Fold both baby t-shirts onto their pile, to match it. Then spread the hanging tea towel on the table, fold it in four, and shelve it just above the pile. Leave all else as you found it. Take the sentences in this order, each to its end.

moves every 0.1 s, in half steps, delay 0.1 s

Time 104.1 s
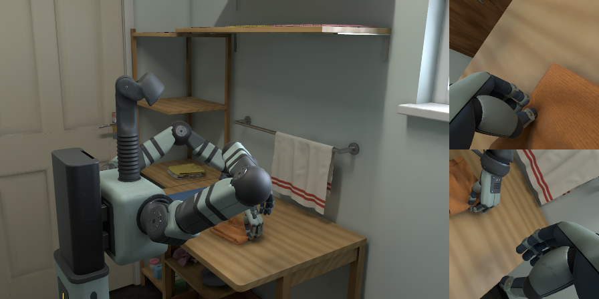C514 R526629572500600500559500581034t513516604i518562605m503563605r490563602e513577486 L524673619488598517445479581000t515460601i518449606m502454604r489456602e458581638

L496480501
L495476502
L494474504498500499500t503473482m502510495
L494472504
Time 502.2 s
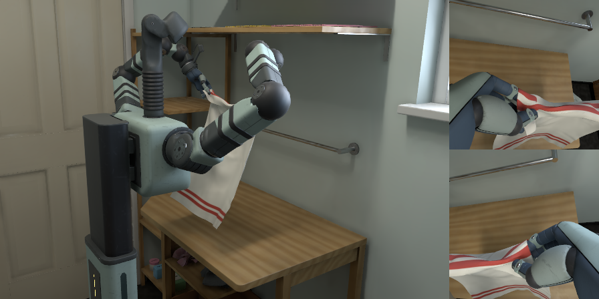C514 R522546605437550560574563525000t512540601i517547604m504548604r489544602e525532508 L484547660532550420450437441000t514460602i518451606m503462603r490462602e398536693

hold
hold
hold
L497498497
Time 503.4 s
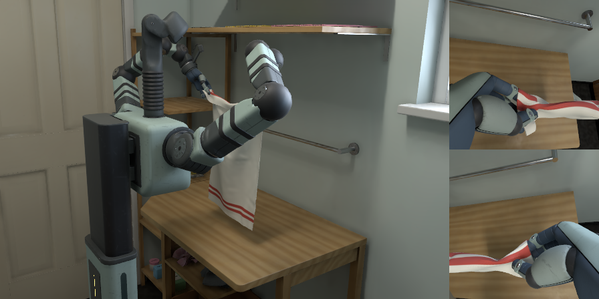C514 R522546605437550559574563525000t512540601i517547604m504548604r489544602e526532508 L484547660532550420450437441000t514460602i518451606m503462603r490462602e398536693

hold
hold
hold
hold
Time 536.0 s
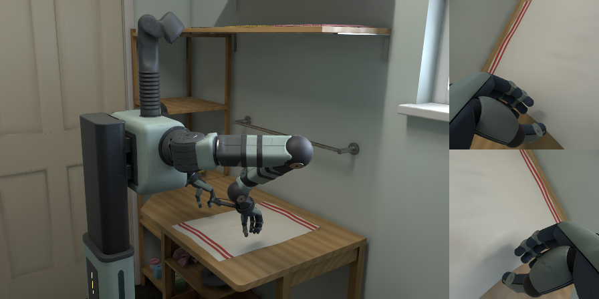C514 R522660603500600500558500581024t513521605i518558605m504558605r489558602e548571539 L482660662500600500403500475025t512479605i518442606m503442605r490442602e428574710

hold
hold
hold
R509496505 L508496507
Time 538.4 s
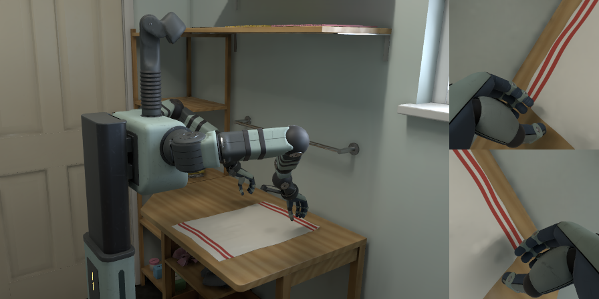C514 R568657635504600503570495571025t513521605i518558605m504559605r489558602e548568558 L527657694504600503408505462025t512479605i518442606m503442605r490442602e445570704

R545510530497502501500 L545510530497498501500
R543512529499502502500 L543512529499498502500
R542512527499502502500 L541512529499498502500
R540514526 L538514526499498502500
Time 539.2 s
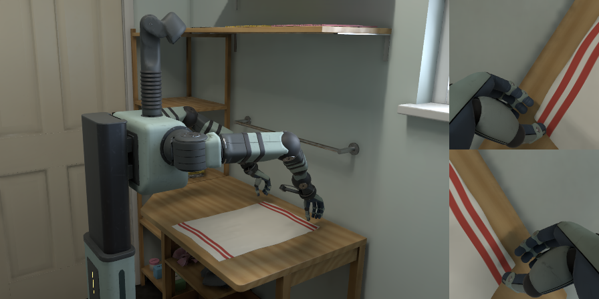C514 R586663647501600501571499571025t513521605i518558605m504559605r489558602e545576573 L544663706501600501409501459025t512479605i518442606m503442605r490442602e460576695

R522508516 L523508514500498500500
R513504506 L512504508
R502500501 L502498501500500500500
L496496499
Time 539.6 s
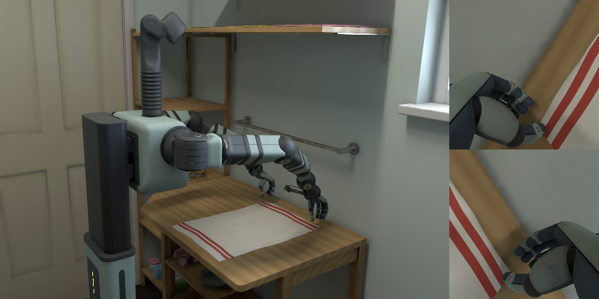C514 R590665650500600500571500570025t513521605i518558605m504559605r489558602e542580579 L548665709500600500409500459025t512479605i518442606m503442605r490442602e465580691

L496498499
hold
hold
R498504499 L499502497
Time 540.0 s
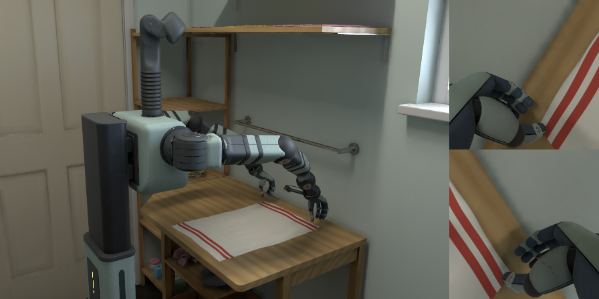C514 R590665650500600501571500570025t513521605i518558605m504559605r489558602e542580579 L548665709500600500409500459025t512479605i518442606m503442605r490442602e465580691

R497508501 L499506497
R497508503498500499500 L501510498
R497508503 L501510498
R499510502 L500510500
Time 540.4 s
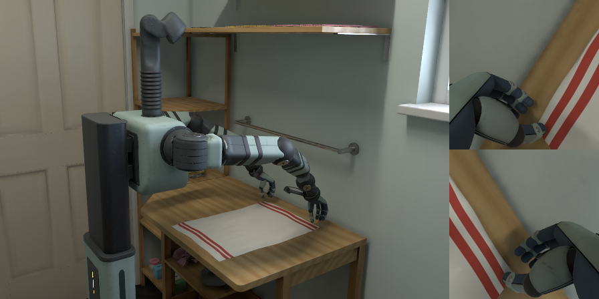C514 R590667651500600500571500570025t513521605i518558605m504559605r489558602e542581580 L549667709500600500409500459025t512479605i518442606m503442605r490442602e466581690

R497510501 L501510498
R497508501 L499510497
R497508501 L499510497
R497510501 L498508499
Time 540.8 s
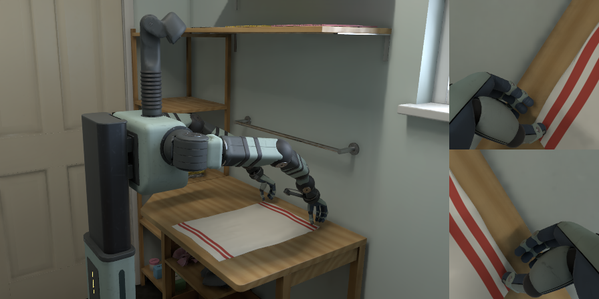C514 R590669651500600500572500570025t513521605i518558605m504559605r489558602e540584582 L549669709500600500409500459025t512479605i518442606m503442605r490442602e466584689

R497510501 L498508499
R496508499 L498510499
R496508499 L499510497
R497510497 L499510497
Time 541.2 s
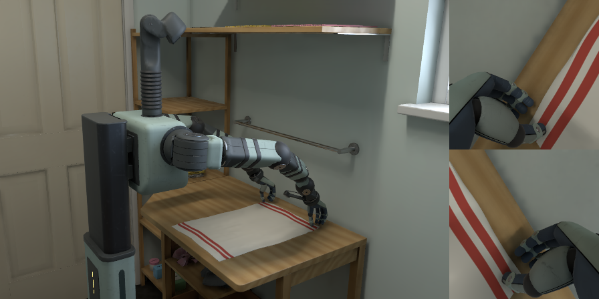C514 R590671652500600500572500570025t513521605i518558605m504559605r489558602e539586583 L550672709500600500409500459025t512479605i518442606m503442605r490442602e467586688

R499510497 L497508497
R499508497 L496508499
R497498497i500501500 L498494499
Ri500502500
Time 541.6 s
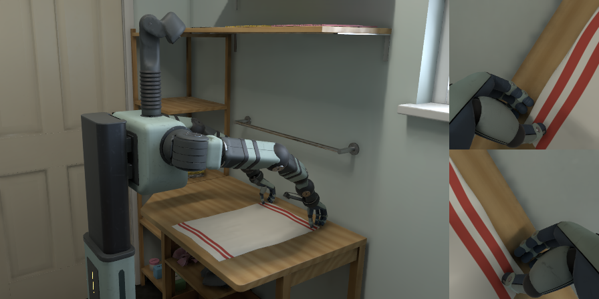C514 R590673652500600500572500570024t513521605i518557605m504559605r489558602e539587584 L549673709500600500409500459025t513479605i518442606m503442605r490442602e468587687

Rt500499500i500501500
L496498499
hold
hold
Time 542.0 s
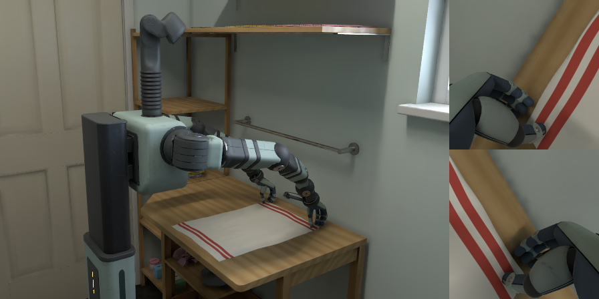C514 R590673652500600500572500570025t513521605i518558605m504559605r489558602e539587584 L550673709500600500409500459025t512479605i518442606m503442605r490442602e468587687

hold
R499500497 L496502499
R499504497 L496504499
R497506497 L497504497
L499504497
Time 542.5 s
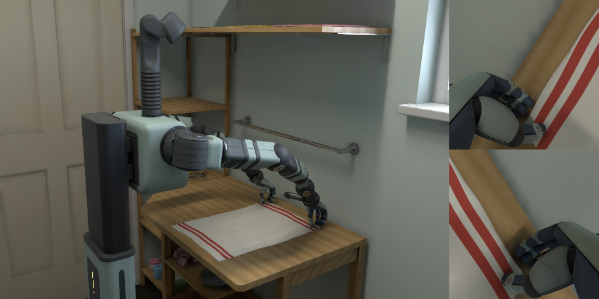C514 R590673652500600500572500570026t513520605i518558605m504559605r489558602e539587584 L549673709500600500409500459025t512479605i518442606m503442605r490442602e468587687

Rt500501500 L499506497
L499506497
hold
R497506497t500502500i500499500m500498500r500499500 Lt501498500i500501500m500501500r500501500
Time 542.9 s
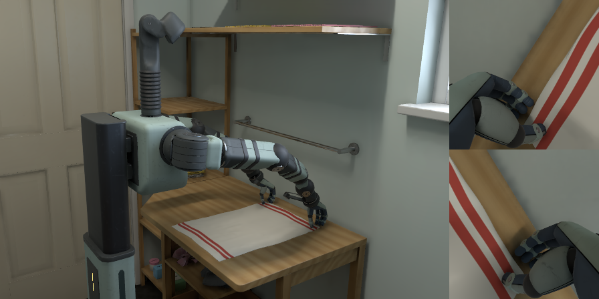C514 R590673652500600500572500570025t513520604i518558605m504559605r489558602e539588584 L550674709500600500409500459025t512480605i518442606m503442605r490442602e468588687

R495508496t500507499i500497500m500499500r500495500 L494506498i500502500
R496506494t501516496i500492498m500496499 Lt501496500i500503500m500503500r500503500
R494506494t502523492i500487496m500494498r500496500 L493506496t501491498i500505499m500502499r500506500
R494506494t502519493i500487496r500497500 L493506496t502483495i500510497m500505498r500506500
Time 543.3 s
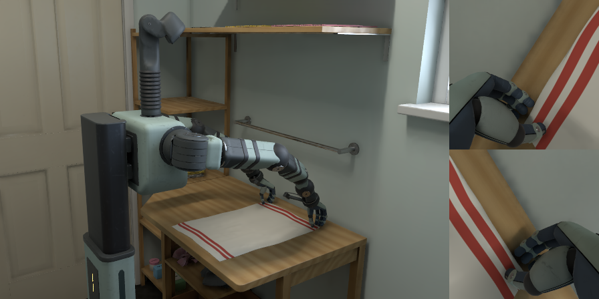C514 R590673652501600500572500570013t513530603i518555605m504556604r489554602e539588584 L549674709500600500409500459022t512479605i518444606m503444605r490443602e468588687

R494504494m500496499 L493506496t503476492i500513496m500506498r500505500
Rt501507498i499494499m500497500r500497500 L492504497t502482493
R494504494i499493499 Lt501489496m500504499r500503500
R492504493t501508497i499492498m500497500r500497500 L493502496t501491496i499507498m500503499
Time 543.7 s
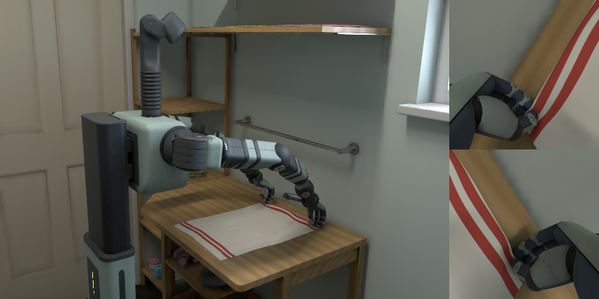C514 R589673651501600500572499570000t514539600i518550603m504551603r489551602e539587583 L549674709500600500409500459000t514463600i518452603m503450603r490449602e467587688

Rt501509496i500491497m500497499r500497500 L493504496t501491496m500503499r500503500
R494506494i500490497m500497499r500497500 L493504496t501490496i499509497m500503500
R494508494t501509496 L491504497r500502500
R492508493497500501500m500498500 Li500510497m500503500r500502500
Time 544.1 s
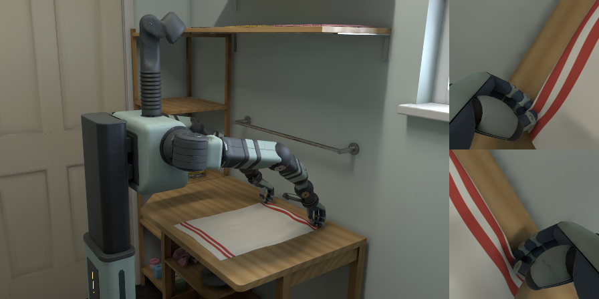C514 R589673651501600500572499570000t513539600i518550604m504548603r489548602e540587582 L548674708501600500409501459000t514462601i517451604m503452603r490452602e467587688

R491508490t502510496i499490497m500497500r500499500 L491506497t501489495m500503499r500502500
R491508490i499489497r500499500 Li499511496m500503499r500502500
Ri499489496 L491506495499500502500i499511496m500503499
R492508493t502510496i499488496m500496499r500498500
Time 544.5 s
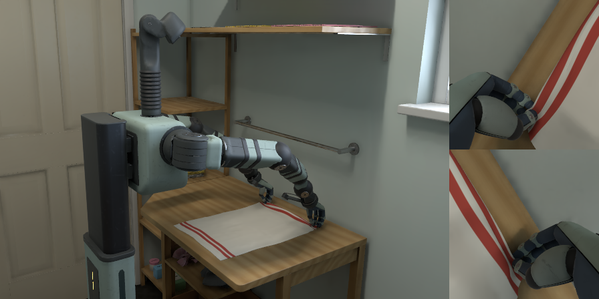C514 R588673650501600500572499570000t513540600i518549605m503548604r489547602e540586582 L548674708501600500409501459000t513462601i517451604m503453603r490454602e466587689

Rt502511495 Lt502488495
L492506497499500502500m501503499r500501500
Ri500487495m500496498r500498500 Li499512496
L495506496m501504499
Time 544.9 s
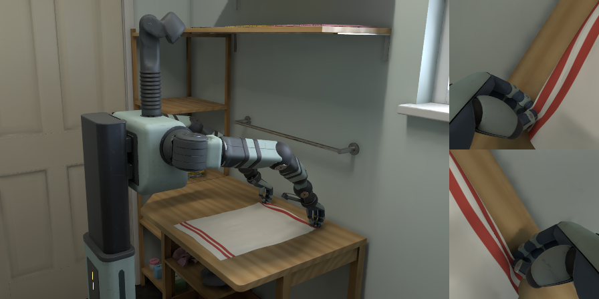C514 R588673650501600500572499570000t512541601i517549605m503547604r489545602e540586581 L547674708501600500409501459000t514461601i518451605m503453604r490455602e466586689

Lt501488494r500501500
L494506498i500513495
Rt502510495 L494506498t502487494m500504498r500501500
hold
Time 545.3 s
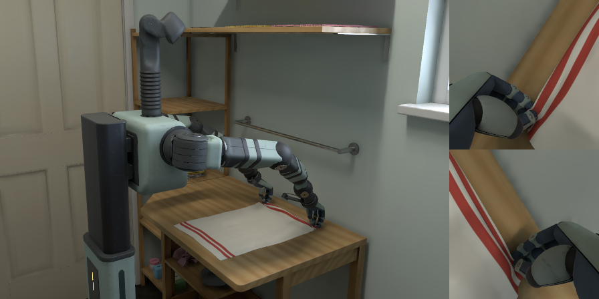C514 R588673650501600500572499569000t513542600i518548605m503547604r489543602e540586581 L547674708501600500409501459000t514462602i518452605m504453604r490456602e466586689

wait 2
R496502494 L495500496
R496496494 L495492496
R496490494500500500500 L497484497
R497482497 L497478497503500499500
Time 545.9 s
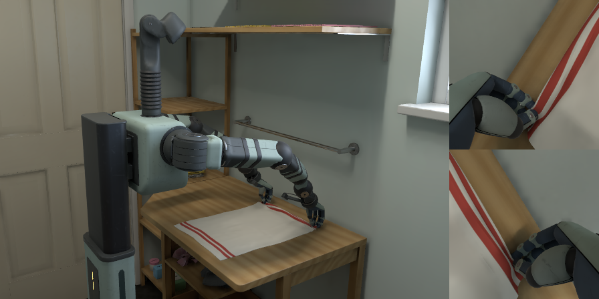C514 R588673650500600500572500570000t513542600i519548605m503547604r489543602e541585581 L547673708500600500409500459000t514462602i519452605m504454604r490457602e465586690

R497476497 L497474497
R497474497501500498500 L496472499501500498500
R499472497m501496498 L498470499
R497472497 L498470499501500498500
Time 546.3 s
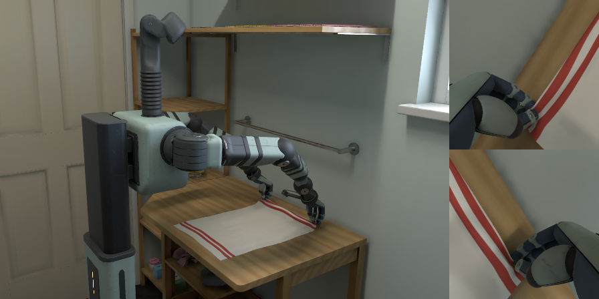C514 R588669649501600500572499570000t512542600i519547605m503547604r489543602e542581579 L547669708501600501409501459000t514462602i519452605m504454604r490457602e464582691

R497470497 L496468499
R497468497503500499500 L496466499
R497466497 L497466497503500499500
R495464496501500498500 L495464496
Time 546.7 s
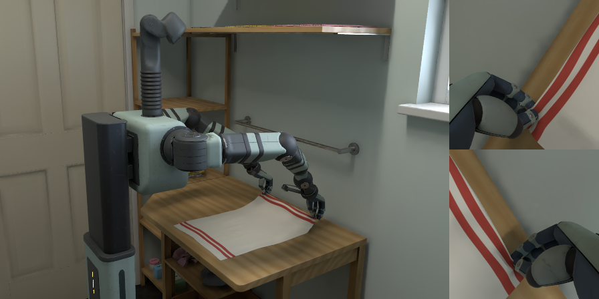C514 R588663649501600501572498570000t513542600i519547605m504547604r489543602e543577577 L547662708502600501409502459000t514462602i519452605m504454604r490457602e463577693

R492462493501500496500 L489460494503500497500
R485460488 L484458490
R476458483503500497500 L478456484501502496500
R473456480504500495500 L471456480501502496500e468472519
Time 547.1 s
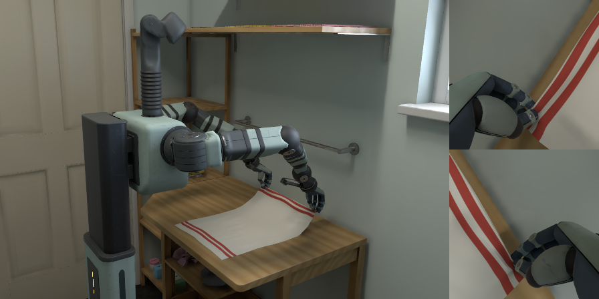C514 R586655648503600502572496570000t513542600i519547605m504547604r489543602e544570574 L545654707504600503409504459000t514462602i519452605m504454604r490457602e460571695

R468456476 L467458478504500495500e468476519
R465458478501498496500e505474466 L465460478e470476515
R467462478503498497500 L465462478503500497500
R468468476503500497500 L467466478503500497500
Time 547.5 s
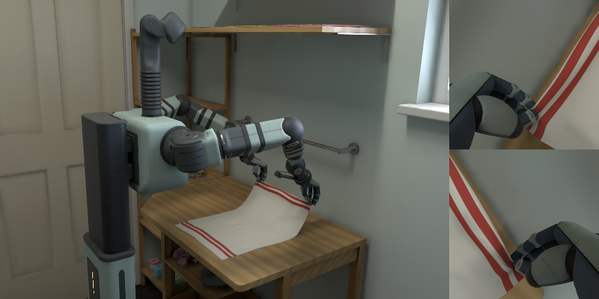C514 R580646644507600504571493570000t513542600i519547605m504547604r489543602e546563566 L539646703507600505409508459000t514461602i519452605m504454604r490457602e452564700

R468470476503500497500 L467470478501500496500
R467472478501500496500 L467474478501500496500
R467474478501500496500 L467474478503500497500
R469476479503500497500 L467476478503500497500
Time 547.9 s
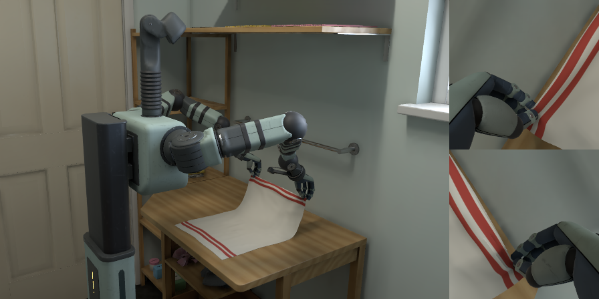C514 R574640640509599506571489570000t513542600i519547605m504547604r489543602e546557559 L533640699509599506409511460000t514461602i519452605m504454604r490457602e446559702

R469480479503500497500 L467480478
R470482477 L469482479501500496500
R469484479501500498500 L471484480
R472484482501500496500 L472486482503500499500
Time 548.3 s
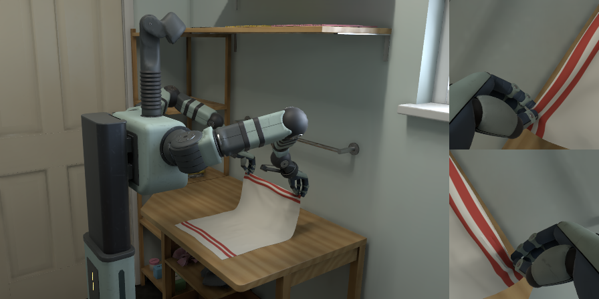C514 R567635635511599508571486569000t513542600i519547605m504547604r489543602e545554554 L526635694512599508410514460000t514461602i519452605m504454604r490457602e441556703

R474488483 L474488483503500499500
R480490485501500498500 L478490484
R486494491 L487492489501500498500e492504504
hold
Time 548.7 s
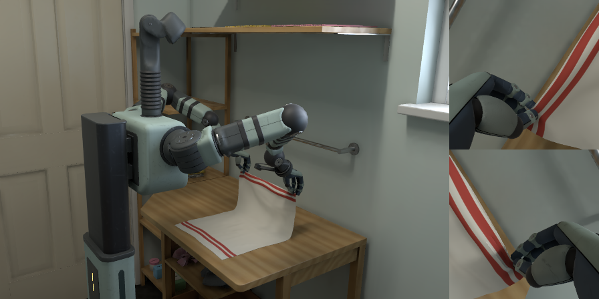C514 R563633632513599509571485569000t513542600i519547605m504547604r489543602e545551552 L521633691513599509410516460000t514461602i519452605m504454604r490457602e438554704

R498498499 L498500499
hold
hold
hold
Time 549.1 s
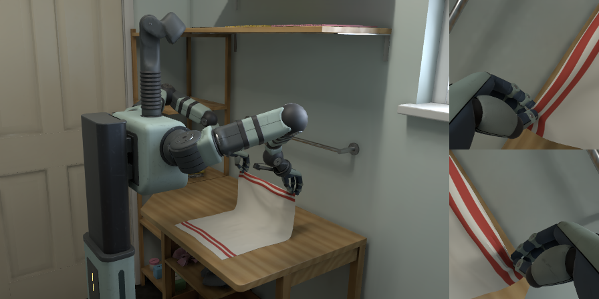C514 R562632631513599509570484569000t513542600i519547605m504547604r489543602e545551552 L521632690514599510410516460000t514461602i519452605m504454604r490457602e438555704

hold
hold
hold
hold
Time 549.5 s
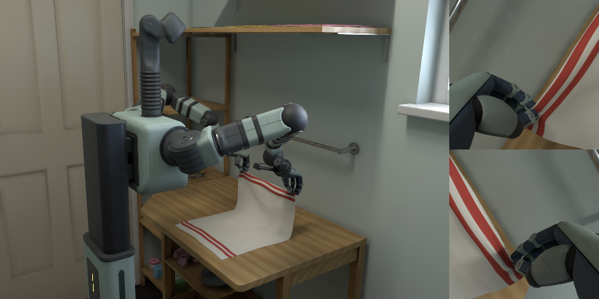C514 R562632631513599509570484569000t513542600i519547605m504547604r489543602e545551552 L521632690514599510410516460000t514461602i519452605m504454604r490457602e438555704

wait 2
B492500500
B478500499
B463499499
B451499499
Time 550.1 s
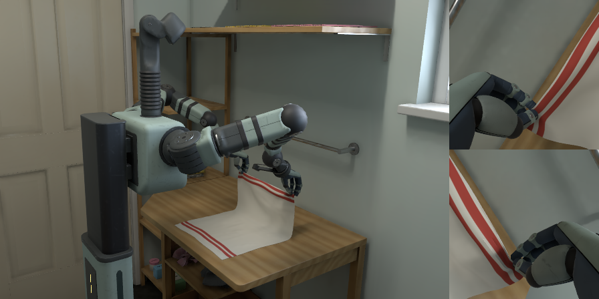C514 R560633630513599508571485569000t513542600i519547605m504547604r489543602e542551549 L519633689513599509410516460000t514461602i519452605m504454604r490457602e434555702

B444499499
B444499499
B450499499
B461499499
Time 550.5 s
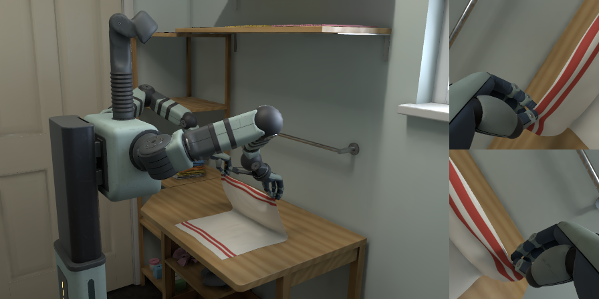C514 R540632615514599509571484569000t513542600i519547605m504547604r489543602e523551536 L499631674514598510410517460000t514461602i519452605m504454604r490457602e417554689

B477500499
hold
hold
hold
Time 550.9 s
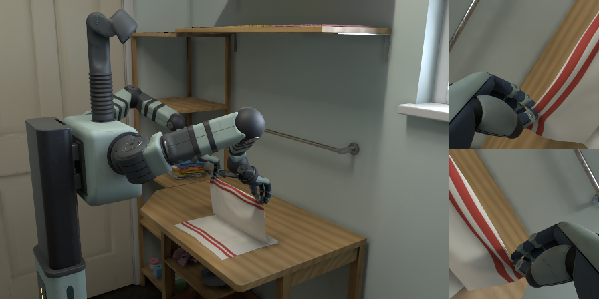C514 R531632608514599509571484569000t513542600i519547605m504547604r489543602e514551530 L490632667514599510410517461000t514461602i519452605m504454604r490457602e408555683

hold
hold
hold
hold
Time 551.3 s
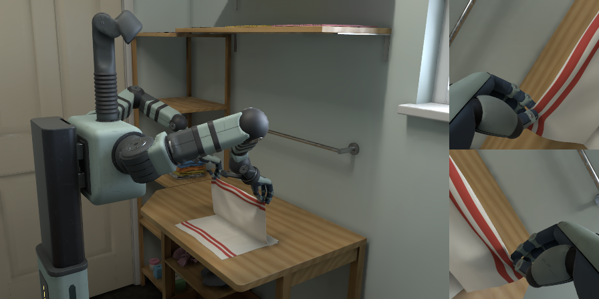C514 R532633610513599508571484569000t513542600i519547605m504547604r489543602e514551530 L491632668514599510410516461000t514461602i519452605m504454604r490457602e408555683

hold
R500500500 L500500500
hold
hold
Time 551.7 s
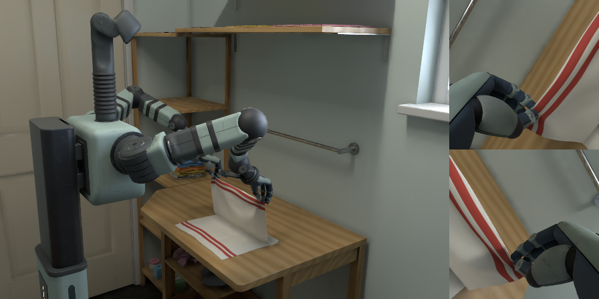C514 R532633609513599508571484569000t513542600i519547605m504547604r489543602e514551530 L491632668514599510410516461000t514461602i519452605m504454604r490457602e408555683

R489502494501500496500 L491502495501500498500
R484510490504500495500 L484510490503500497500
R479516488504498495500 L479516488504500495500
R477516486504498495500 L477518488504502493500
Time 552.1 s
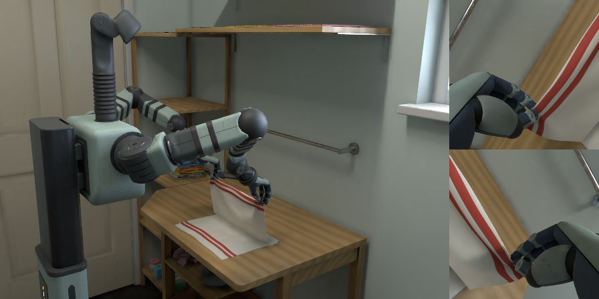C514 R530633609515598510571482569000t513542600i519547605m504547604r489543602e515552530 L490633667515598510410518461000t514461602i519452605m504454604r490457602e408555683

R475520485504498493500 L475520487504502493500
R472522484505498491500 L474522485504502493500
R470524483505498491500 L472526484505500491500
R470526481505498491500 L472528482507502492500
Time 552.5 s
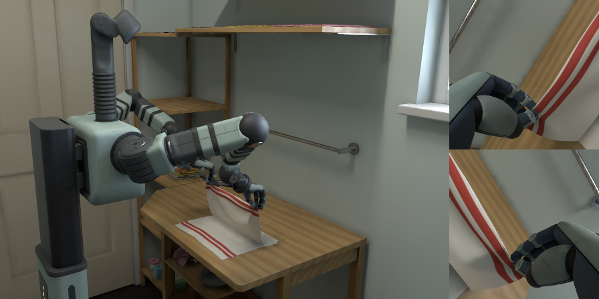C514 R526638606520597513569477569000t513542600i519547605m504547604r489543602e516555529 L485638665520597513410523462000t514461602i519452605m504454604r490457602e405559685

R470528483507498492500 L470530481507502492500
R470530483507496492500 L471530480505502491500
R470530481505496491500 L473530480505502491500
R472530482505498491500 L475528481505502491500
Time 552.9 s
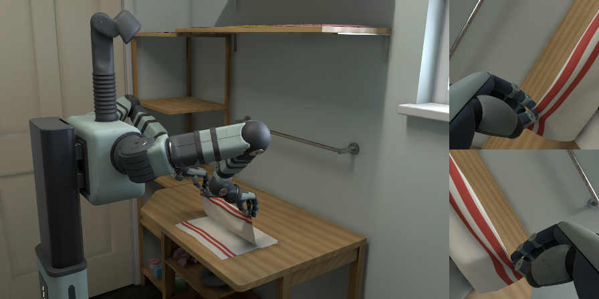C514 R520643603525595517566470569000t513542600i519547605m504548604r489543602e517560528 L480643662525595517411530464000t514461602i519452605m504454604r490457602e402565687

R474528485504500493500 L477526481505502491500
R479522487504500495500 L482522485504500493500
R483520488504500495500 L485520488503500492500e544530490
R485520488504500493500 L485520488503500492500e552544484
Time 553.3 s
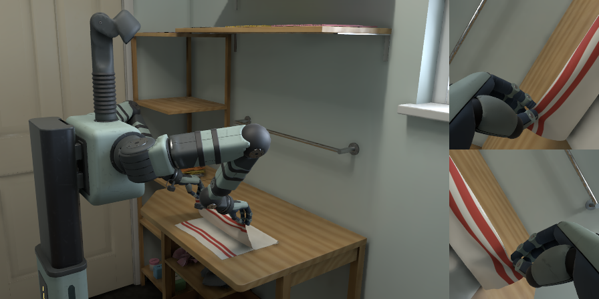C514 R515650599530593520563464569000t513542600i519547605m504548604r489543602e517561533 L475650658530593521413536466000t514461602i519452605m504454604r490457602e404571687

R487518489506500494500 L484520492504500493500e553556480
R487516487504502493500 L485520488504500493500e522584486
R485518488504500493500e434526619 L484522484503500492500e466618495
R482524483504500493500e433544602 L480526485505500491500e422632494
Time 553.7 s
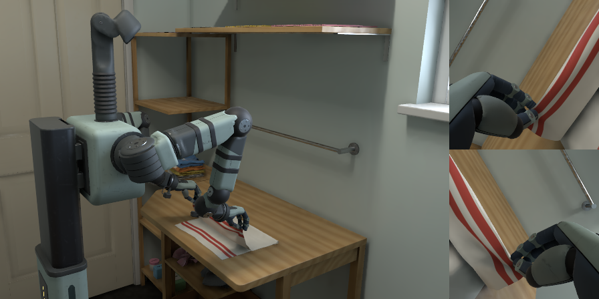C514 R512654598534591523562460568000t513542600i519547604m504548604r489543602e506556565 L472654656534591522414539468000t514461602i519452605m504454604r490457602e412583684

R482524485507500492500e444548578 L480526491507498492500e412618487
R479526487507500492500e469546542 L480524491507498492500e425592478
R481526487504498493500m500495498e487542519 L484524486506500494500e443570476
R486524487502500494500 L486524485504502493500e457550479
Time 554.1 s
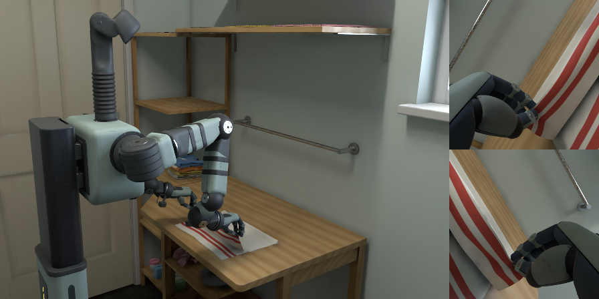C514 R508660595539588527560454565000t513542600i519547604m504548604r489543602e493565582 L468660654538589526417545468000t514461602i519452605m504454604r490457602e396607681

R489520490501500496500 L489520488e470534481
R494510494 L492510493501500496500e484518490
R497502497 Le495506496
L499498497
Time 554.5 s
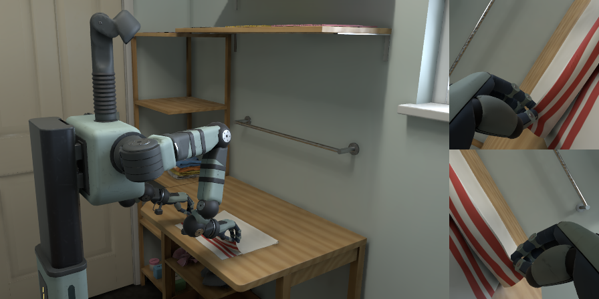C514 R506664593541587528559452565000t512542600i519547604m503548604r489543602e492571584 L465664652541587528418549469000t514461602i519452605m504454604r490457602e389615678

hold
hold
hold
L499498496
hold
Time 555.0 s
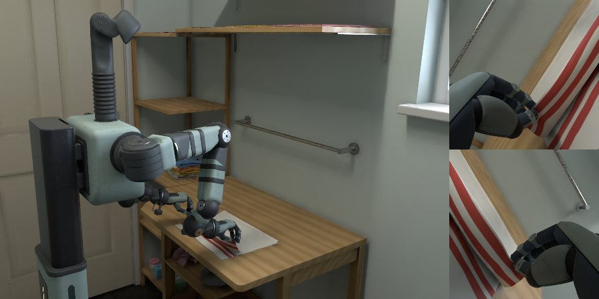C514 R506664593541587528559452565000t512542600i519547604m503548604r489543602e492571584 L465664653542587528418549469000t514461602i519452605m504454604r490457602e389615678

hold
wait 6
R498502495503500499500 L499500496503500499500
R494504494504500495500e500514500 L496502494503500497500e486516491
R492506493504500495500e503518499 L492506493504500495500e475522487
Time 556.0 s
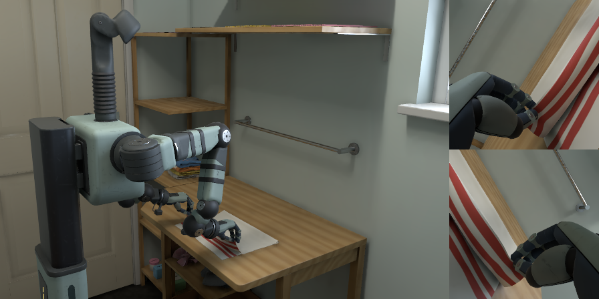C514 R506664593541587528558451565000t512542600i519547604m503548604r489543602e492572584 L466664652542586528419549470000t514461602i519452605m504454604r490457602e389616677

R492506491504500495500e503520499 L489506494504500495500e474520485
R492508491504500493500e499522502 L490506492504500495500e477518486
R492508491504500493500e500524500 L492506493504500495500e479518487
R492508491504500495500e500522500 L492506493504500493500e482518485
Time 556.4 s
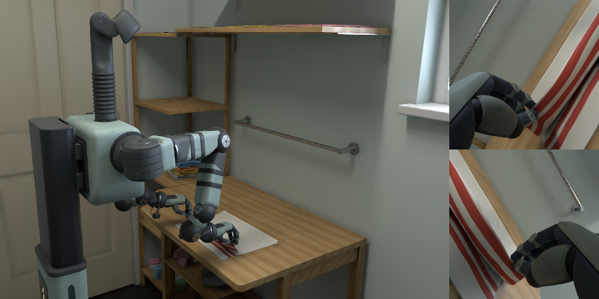C514 R505666592544584530557447563000t512542600i519547604m503548604r489543602e492576584 L464666651544585530420552471000t514461602i519452605m504454604r490457602e384620674

R492508493504500495500e501522498 L492506493504500493500e484516486
R490506492504500493500e501524498 L492506493504500493500e484516486
R491506490504500493500e501524496 L492508493504500495500e484514486
R492508493504500495500e502522494 L492508493504500495500e486512487
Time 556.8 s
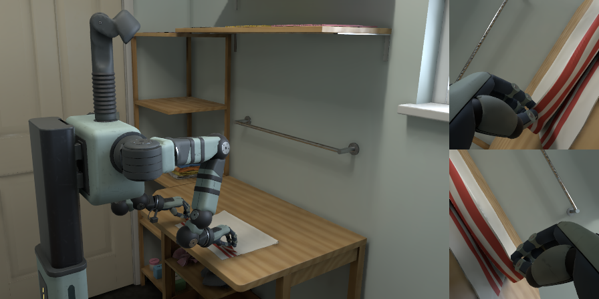C514 R503668591549581533554443562000t512542600i519547604m503548604r489543602e492581584 L462667650548581533423557472000t514461602i519452605m504454604r490457602e380624671

R492508493504500495500e502520494 L492506493504500495500e489512488
R492508493504500495500e502520494 L490506492504500495500e489512488
R490508492504500495500e502520494 L490506492504500495500e487512487
R490506492504498495500e503520492 L492506493504500495500e487510487
